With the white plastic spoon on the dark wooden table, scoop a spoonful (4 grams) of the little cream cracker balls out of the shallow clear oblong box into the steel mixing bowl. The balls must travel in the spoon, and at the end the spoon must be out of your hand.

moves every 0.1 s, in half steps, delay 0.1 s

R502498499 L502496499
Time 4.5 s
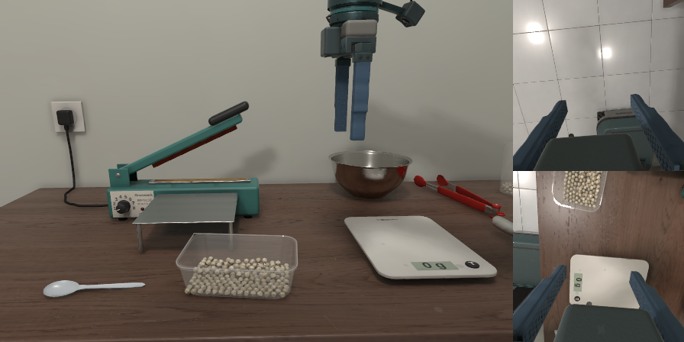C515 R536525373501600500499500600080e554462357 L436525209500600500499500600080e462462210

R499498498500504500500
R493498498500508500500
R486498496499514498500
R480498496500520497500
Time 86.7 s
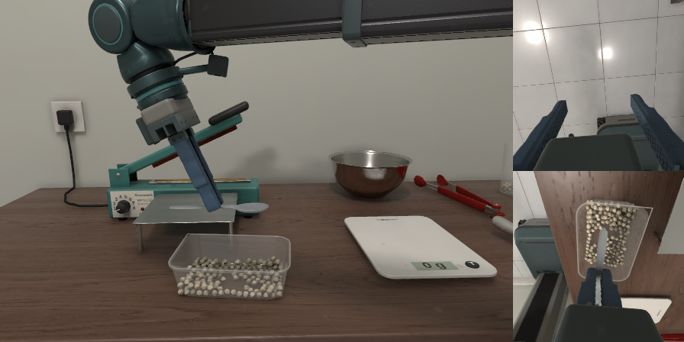C515 R489546358538592496510500599006e488488351 L436551209500600500499500600080e462488210

R490516504502500533500
R490514504503500537500
R490510504505500536500
R493504504505500536500
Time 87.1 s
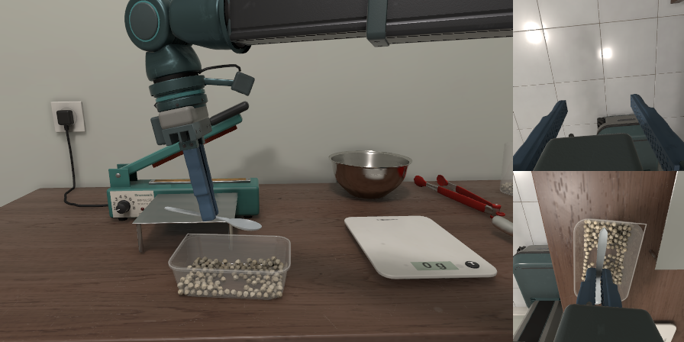C515 R487550358516599498510500599006e498488350 L436551209500600500499500600080e462488210

R494500505503500537500
R495496504503500537500
R495490504505500536500
R497484503505498536500
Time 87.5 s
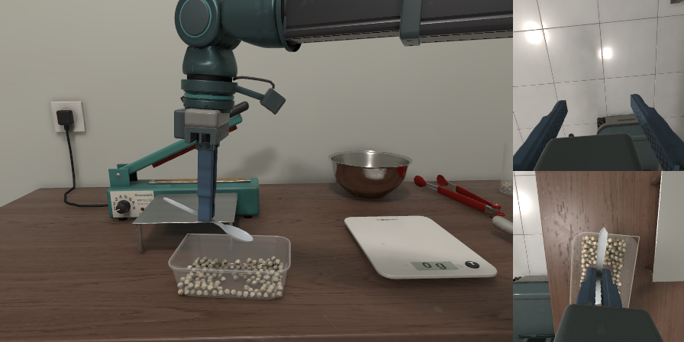C515 R485550359490599500510501599006e512488348 L436551209500600500499500600080e462488210

R498480504505500536500
R500474503503500537500
R501470504505500536500
R503472503504500529500
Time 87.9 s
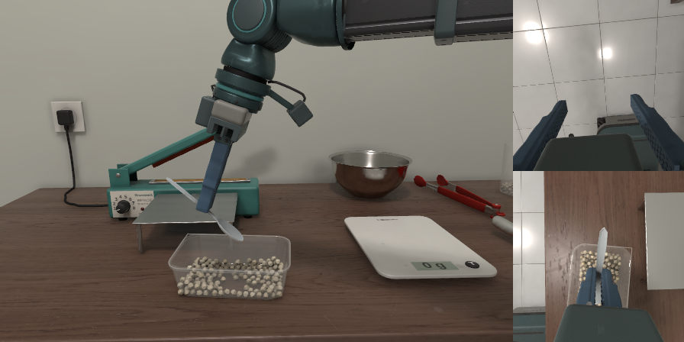C515 R485546360464593503510500600006e527488347 L436551209500600500499500600080e462488210

R503478500503500521500
R501486502
hold
hold
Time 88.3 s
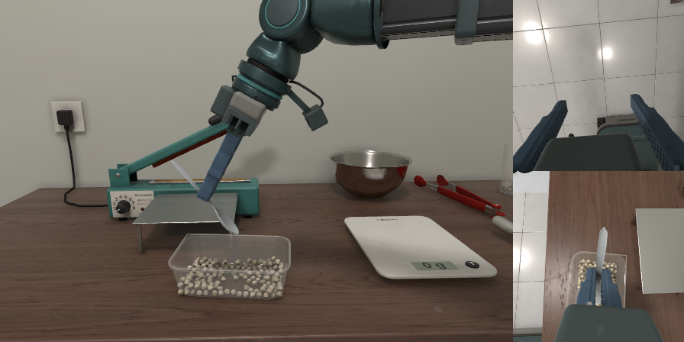C515 R485543361453588505510500600006e536488345 L436551209500600500499500600080e462488210

hold
R503498497 L503498500
R503506497e500510500 L503506500e500510500
R502522499e500526500 L502522499e500526500
R500540500e496538501 L502540499e500538500
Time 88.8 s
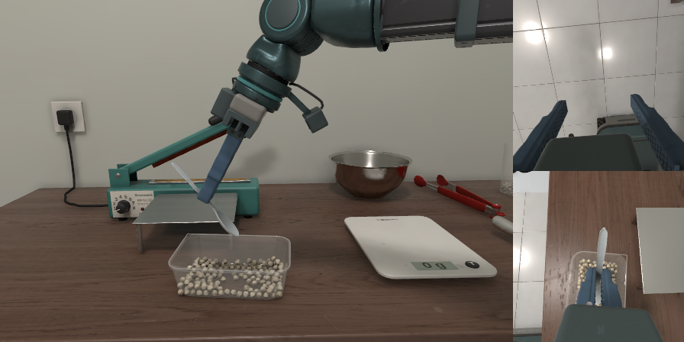C515 R485544361453588505510500600006e536488345 L436552209500600500499500600080e462488210

R500552500e494546502 L500552500e500546500
R503554500e494546502 L500554500e500546500
R503550500e498546501 L502552499e500546500
R503540500e504544499 L503544500e500544500
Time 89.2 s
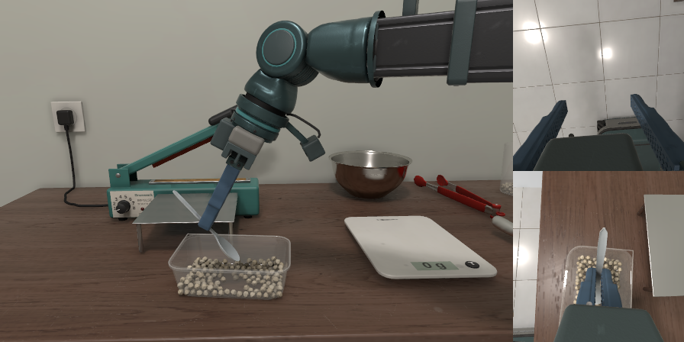C515 R485555361454589504510500600006e535498346 L436562209500600500499500600080e462498210

R502524499e507532499 L503528500e500532500
hold
hold
hold
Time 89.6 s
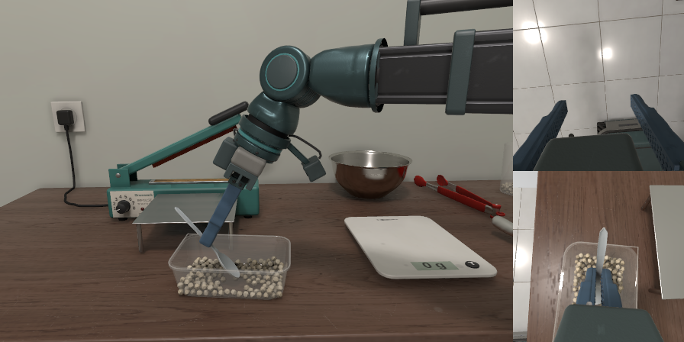C515 R485560361453588505510500600006e536504345 L436567209500600500499500600080e462504210

hold
hold
hold
R504502499499500496500
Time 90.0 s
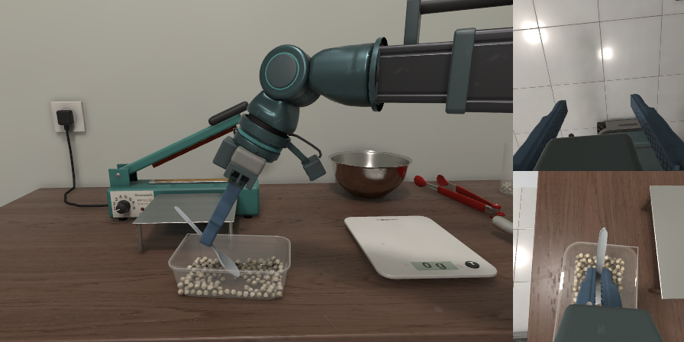C515 R485559361453588505510500600006e536504345 L436567209500600500499500600080e462504210

R507508499498500489500
R510514499498498483500
R513518499499498477500
R513518499497500473500
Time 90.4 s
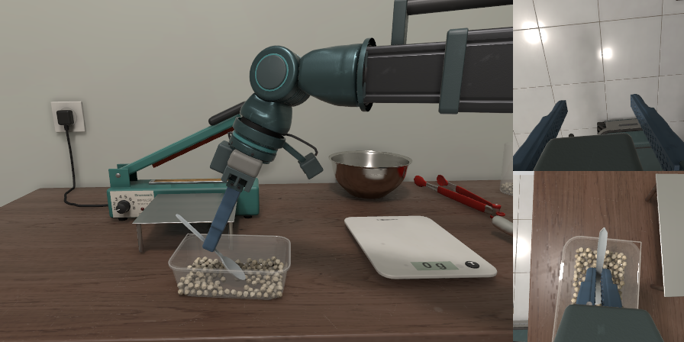C515 R486562361461592503509500600006e533504346 L436567209500600500499500600080e462504210

R514516498497500473500
R521510497499500477500
R529506496497500481500
R529504496497500481500
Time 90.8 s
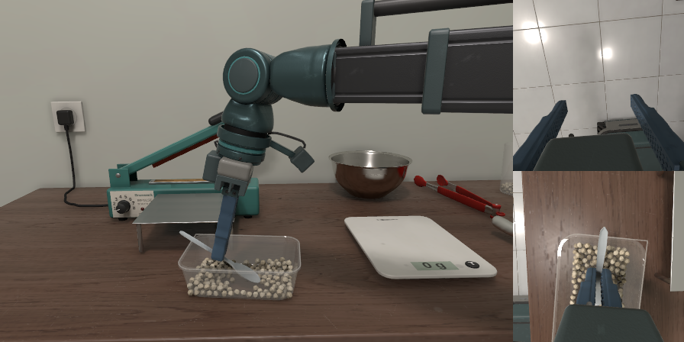C515 R490565360479598502509500600006e525504347 L436567209500600500499500600080e462504210

R521504497498500480500
R511502498499500477500
R503502500499500474500
R497498500497500473500
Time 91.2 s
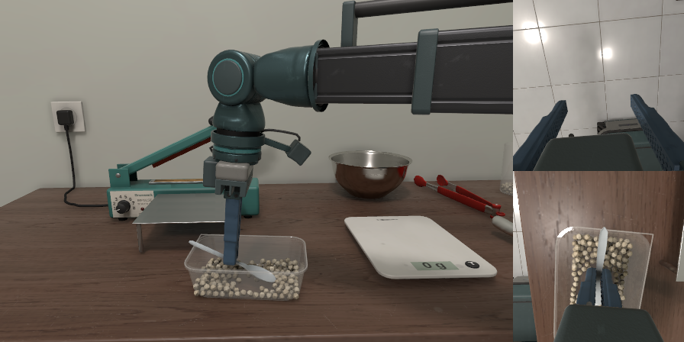C515 R493567360494600501509500600006e521504348 L436567209500600500499500600080e462504210

R499496498497500473500
R502492499496500474500
R503490500496500474500
R503488500497500473500
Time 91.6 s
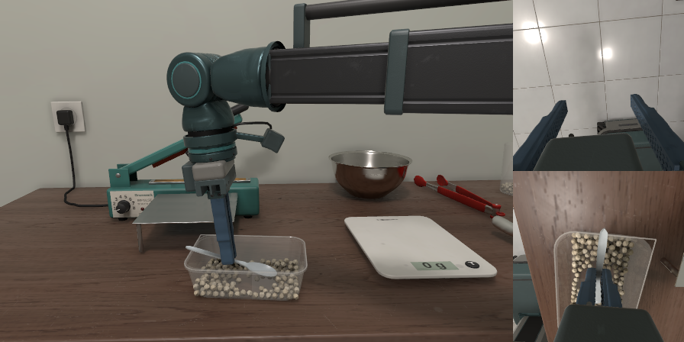C515 R493566360513599498509500600006e508504350 L436567209500600500499500600080e462504210

R503484500497500473500
R503482497497500473500
R504480499499500474500
R504480499497500479500
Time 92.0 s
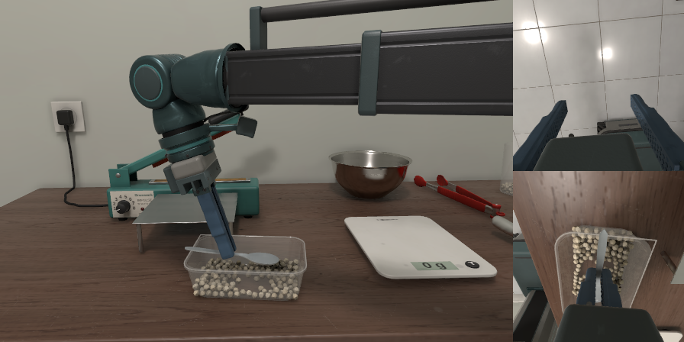C515 R493564360532595497509500600006e497504352 L436567209500600500499500600080e462504210

R504484499498500486500 L502496499
R504490499499500493500
R502494499500500497500
hold
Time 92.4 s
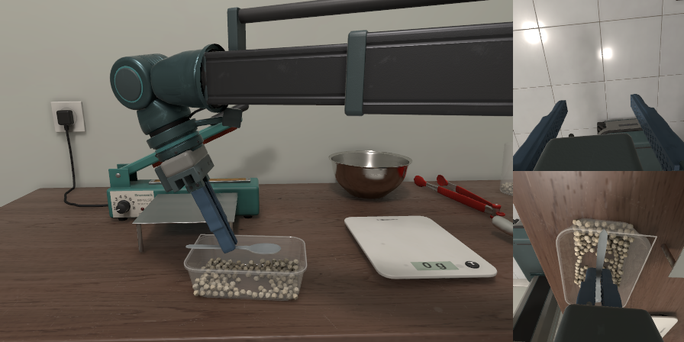C515 R494561360541591496509500600006e491504352 L436567209500600500499500600080e462504210

hold
R503496500
R503486500e500490500 L502486499e500490500
R502470499e500474500 L502470499e500474500
R502454499e497460500 L502454499e500460500
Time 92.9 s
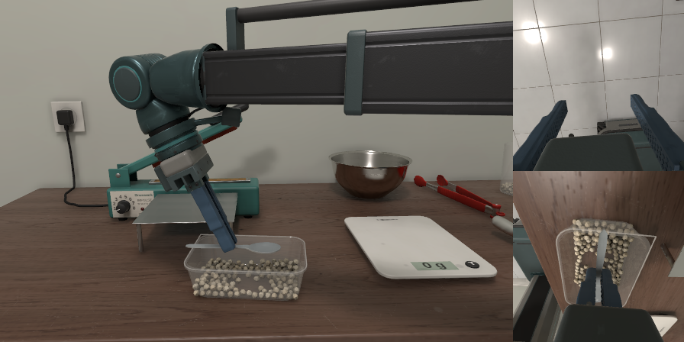C515 R494561360541591496509500600006e491503352 L436566209500600500499500600080e462503210

R502444499e496456501 L503444500e500456500
R503440500e493454501 L503440500e500454500
R502444499e496456501 L500442500e498456501
R502452499e503456500 L500448500e497456500
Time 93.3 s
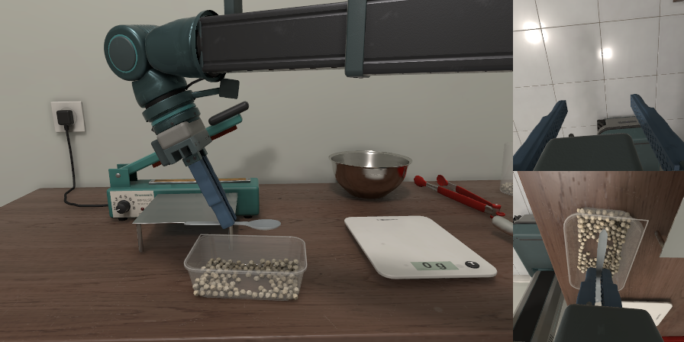C515 R494551360542591496509500600006e490494352 L437557209500600500499500600080e462494210

R502468499e504468499 L502464499e500468500
hold
R500498500
hold
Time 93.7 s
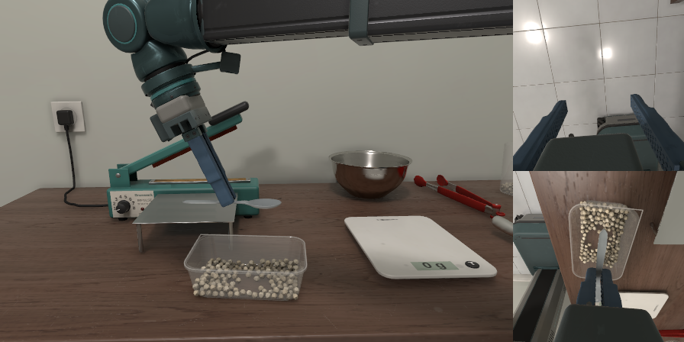C515 R494545360541591496509500600006e491487352 L436550209500600500499500600080e462487210

hold
hold
R500496500501504502500
R496498498500510503500
R493500498500518503500
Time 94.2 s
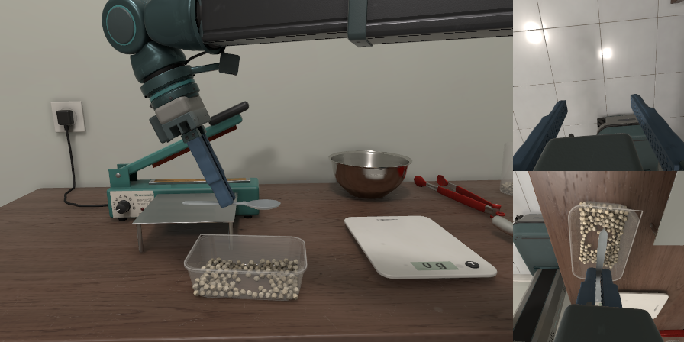C515 R493545360541591496510500599006e491488352 L436551209500600500499500600080e462488210

R489500499500524506500
R486500499501530507500
R482502497502534506500
R480500499502538506500
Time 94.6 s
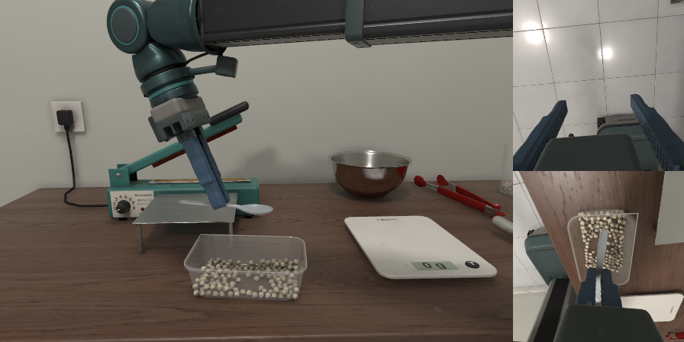C515 R491546360537592490527500596006e490488356 L436551209500600500499500600080e462488210

R480500499502538506500
R482500497502538506500
R480500496502538506500
R480500499502536506500
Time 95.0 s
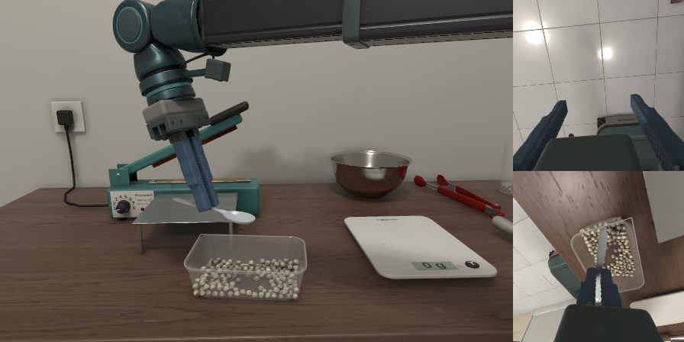C515 R486547359529594482552500585006e490488359 L436551209500600500499500600080e462488210

R480500499501536504500
R480498499503538503500
R482498497503538503500
R482498497503538503500
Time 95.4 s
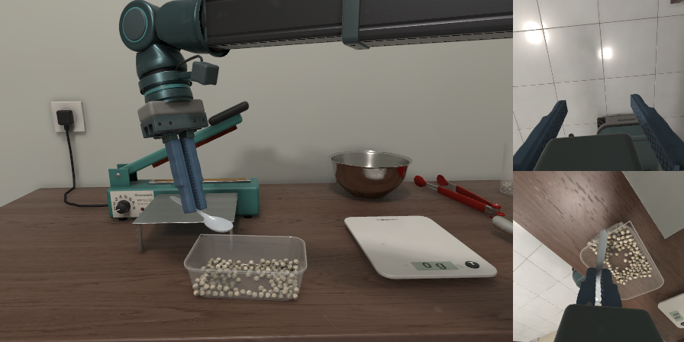C515 R482547359521595477573500568006e491488362 L436551209500600500499500600080e462488210

R482498497503538503500
R480498499501538502500
R479498497501536502500
R480498499501536502500
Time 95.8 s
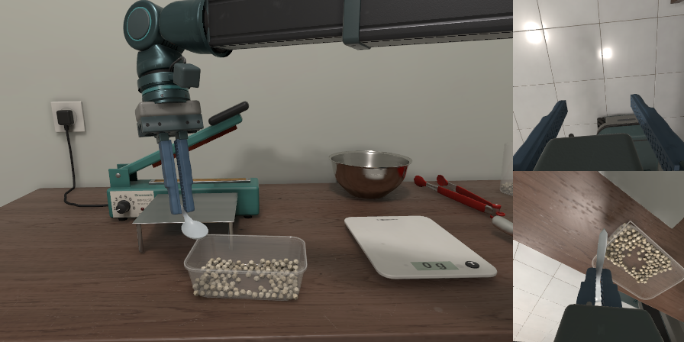C515 R477548359513596474589500545006e491488363 L436551209500600500499500600080e462488210

R482496497501538502500
R482496497501538502500
R480496499500538500500
R479496497500538500500
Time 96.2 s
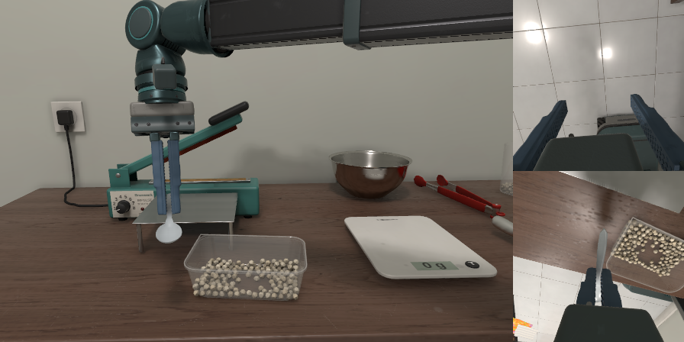C515 R473548358505596473598500519006e492488364 L436551209500600500499500600080e462488210

R480496499500538500500
R482496497500538500500
R482496497500536500500
R479496497498538501500
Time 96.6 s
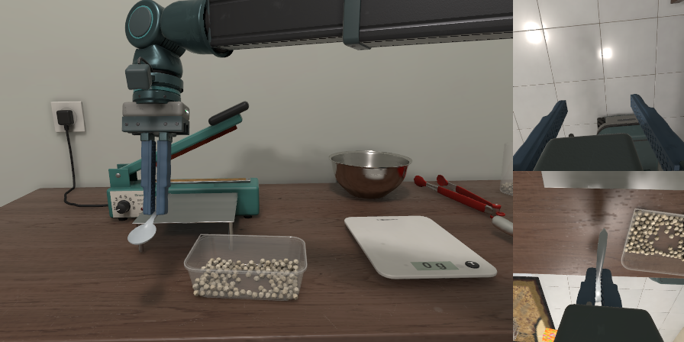C515 R468548358498596472600500490006e492488364 L436551209500600500499500600080e462488210

R479494497498538501500
R482494497498538501500
R482494497498536501500
R480494499497536503500
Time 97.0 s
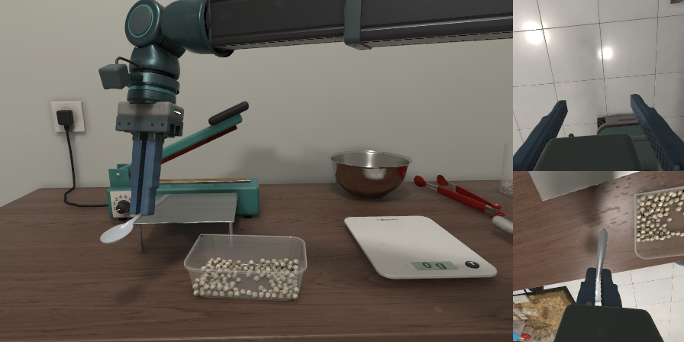C515 R464548358490596473593500463006e492488363 L436551209500600500499500600080e462488210

R480494499497538503500
R482494497497538503500
R480492496497538503500
R479492497497538505500
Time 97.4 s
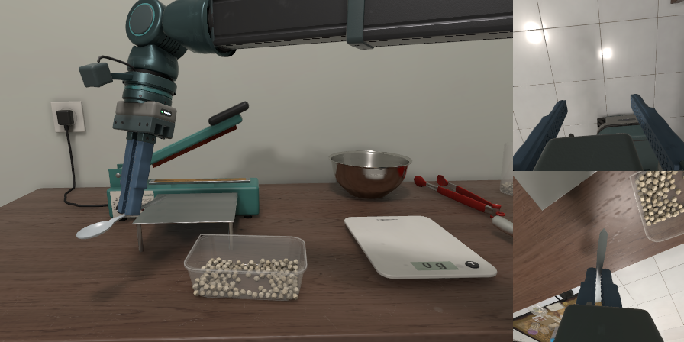C515 R459548357481595475579500439006e493488361 L436551209500600500499500600080e462488210

R480492499497536505500
R482492497497536505500
R482492497497538505500
R482492497497538505500
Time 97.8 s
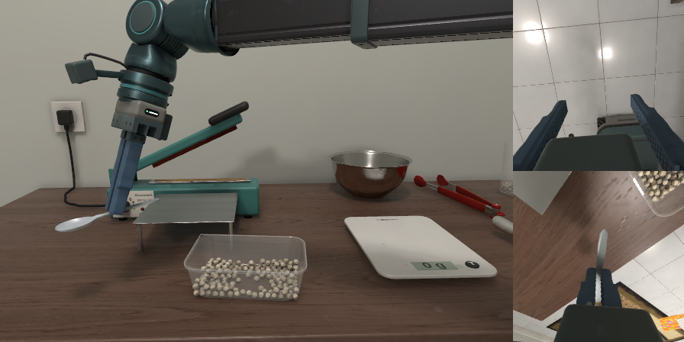C515 R455547357472594479560500420006e494488359 L436551209500600500499500600080e462488210

R480492499497536505500
R480490499498536507500
R482490497498536507500
R485490498498532507500
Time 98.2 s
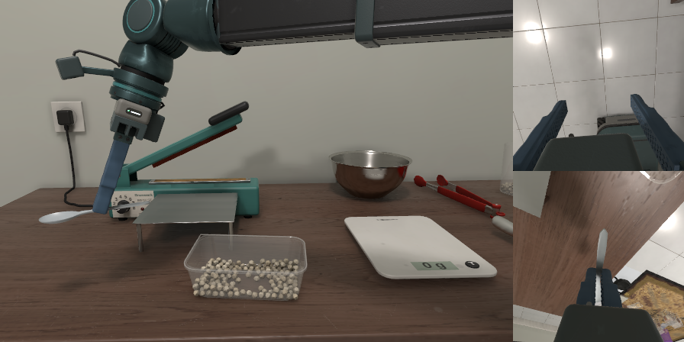C515 R450546357464592486536500407006e495488355 L436551209500600500499500600080e462488210

R487490498500526506500
R490492498500520506500
R493494498500514503500
R497494500498508501500
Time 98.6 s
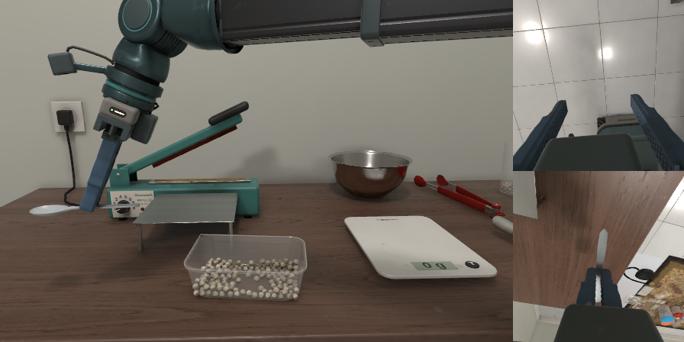C515 R447545356458591493516500401006e496488351 L436551209500600500499500600080e462488210

hold
hold
hold
R502500499 L503500500
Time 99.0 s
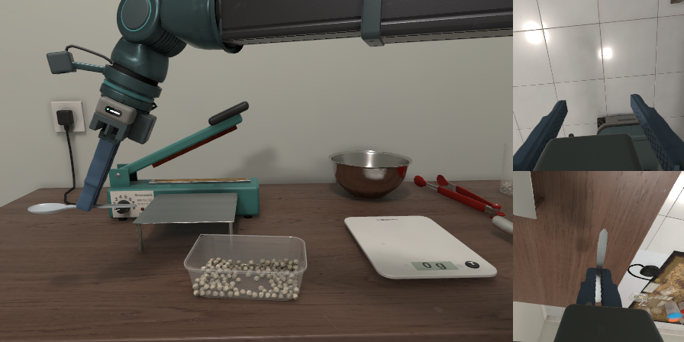C515 R446544356457590494513500401006e496488350 L436551209500600500499500600080e462488210

R502510499e499514498 L503510500e500514500
R502524499e499528498 L500524500e498528501
R502540499e496538498 L500540500e497538500
R502550499e493544498 L502552499e500544500
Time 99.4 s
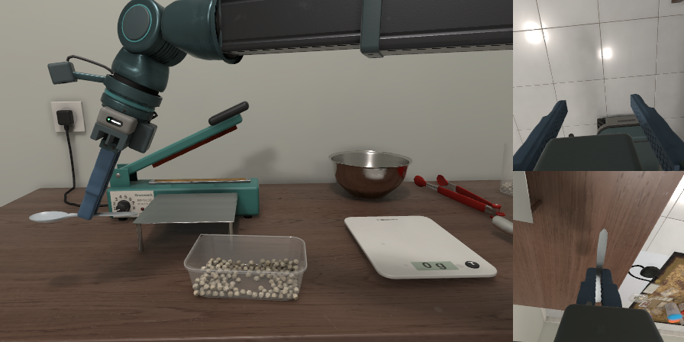C515 R446548356458590494513500401006e496490350 L436555209500600500499500600080e462490210

R502554499e492546499 L502554499e500546500
R503552500e494546500 L502554499e500546500
R503550500e497544500 L502554499e500544500
R503550500e497544500 L503554500e500544500
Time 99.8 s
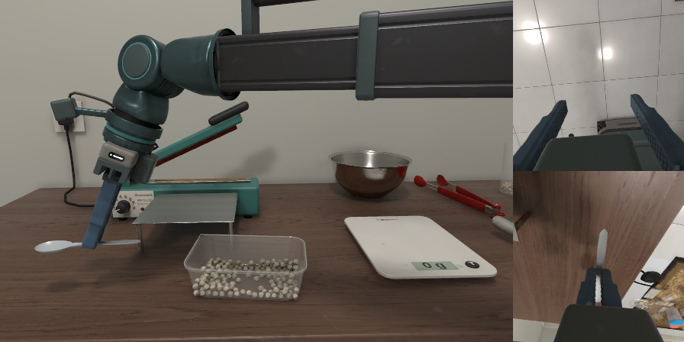C515 R446559356459591494513500401006e495500350 L436565209500600500499500600080e462500210

R500550500e497544500 L503554500e500544500
R500550500e496546498 L502554499e500546500
R502548499e499544498 L500552500e497544500
R502542499e504544499 L502544499e500544500
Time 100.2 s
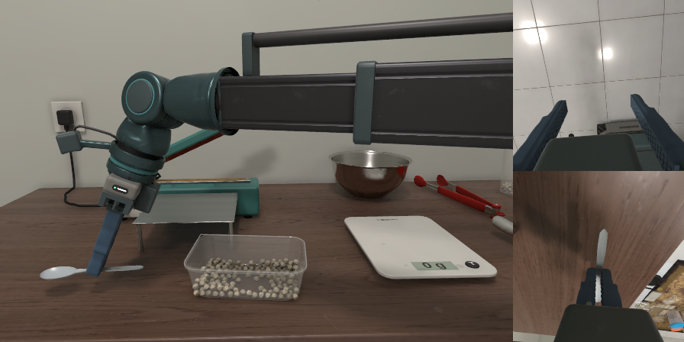C515 R446569356459591494513500401006e495510350 L436575209500600500499500600080e462510210

R502528499e506534500 L503530500e500534500
hold
R503496500
L500494500
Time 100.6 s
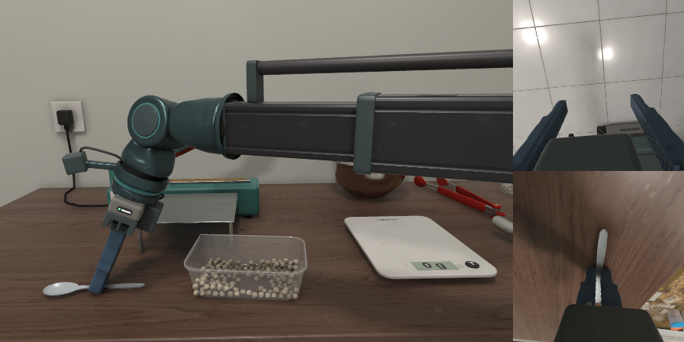C515 R446574356457590494513500401006e496517350 L436580209500600500499500600080e462517210

hold
hold
R502496499500500500530
hold
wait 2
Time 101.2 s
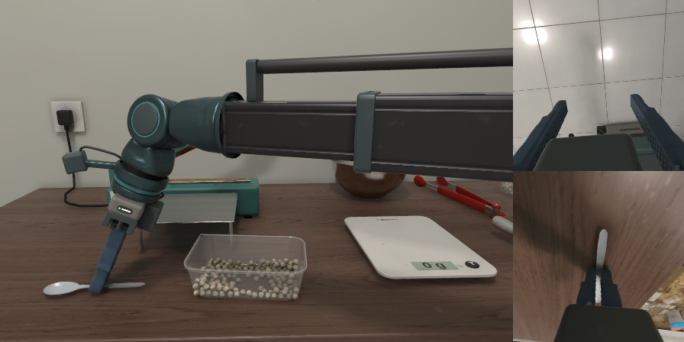C515 R446574356458590494513500401006e496517350 L436580209500600500499500600080e462517210

hold
hold
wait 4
R502494499 L502494499
R502486499e499490498 L502486499e500490500
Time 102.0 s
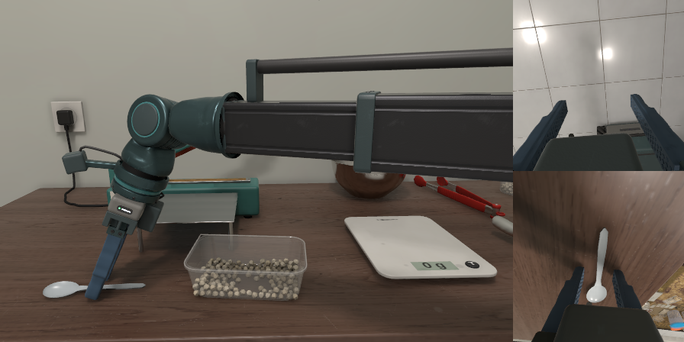C515 R446574356458590494513500401036e496517350 L436580209500600500499500600080e462517210

R502470499e499474498 L502470499e500474500
R501454502e502462499 L503454500e500462500
R501440502e506454500 L503442500e500454500
R502436499e508454501 L502436499e500454500
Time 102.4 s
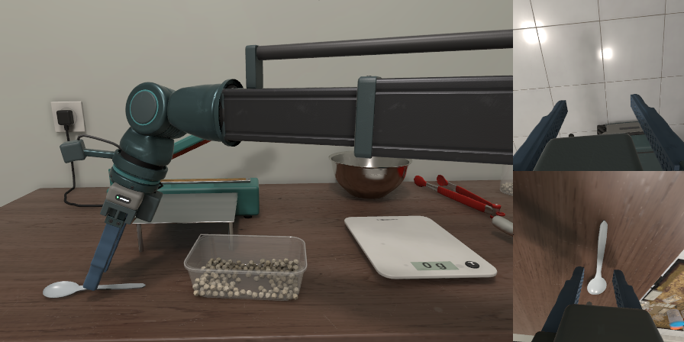C515 R446569356458590494513500401036e496512350 L436575209500600500499500600080e462512210

R502440499e506454498 L502438499e499454498
R502440499e502456499 L502438499e500456500
R502442499e502456499 L500438500e500456500
R503442500e502456499 L500438500e498456501
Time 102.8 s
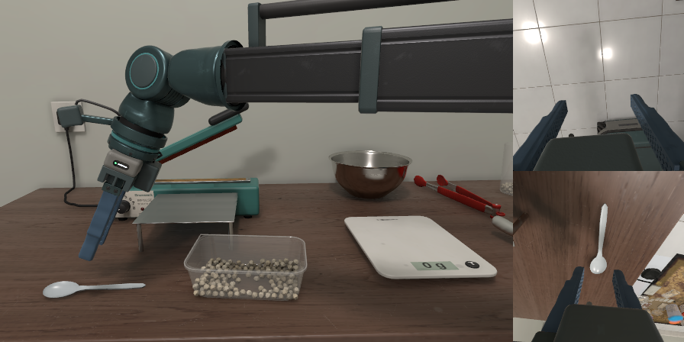C515 R446559356456590494513500401036e497502350 L436565209500600500499500600080e462502210

R503448500502500496500e496456498 L503444500e500456500
R502460499e492460499 L503458500e500460500
L502478499
R500494500
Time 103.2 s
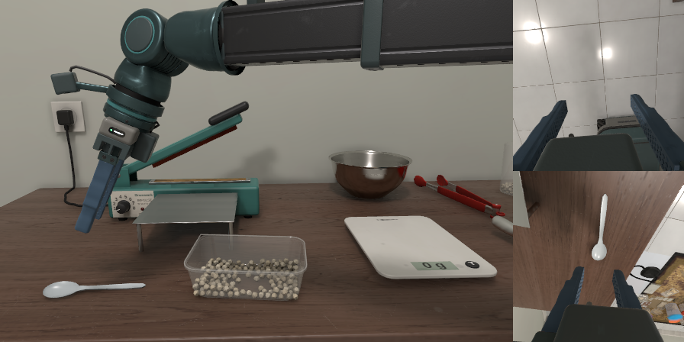C515 R447550356457590494513500401036e496493350 L436556209500600500499500600080e462493210

hold
hold
hold
hold
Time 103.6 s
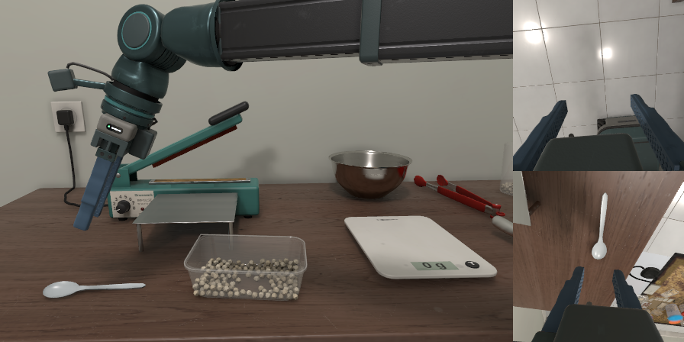C515 R446549356458590494513500401036e496492350 L436555209500600500499500600080e462492210

hold
hold
hold
hold
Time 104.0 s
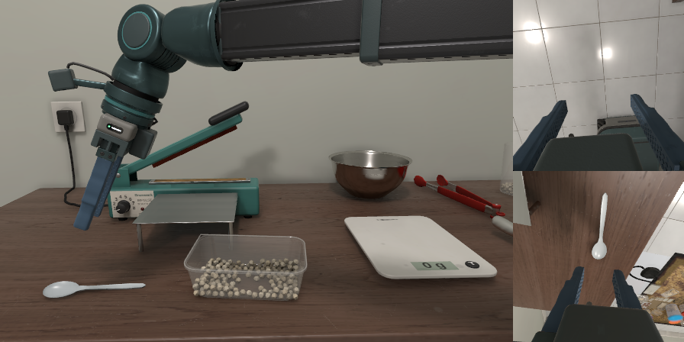C515 R446549356458590495513500401036e496492350 L436555209500600500499500600080e462492210

hold
hold
hold
hold
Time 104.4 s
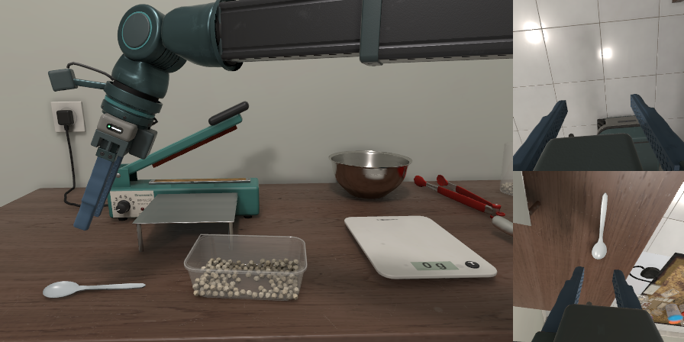C515 R446549356458590495513500401036e496492350 L436555209500600500499500600080e462492210

done
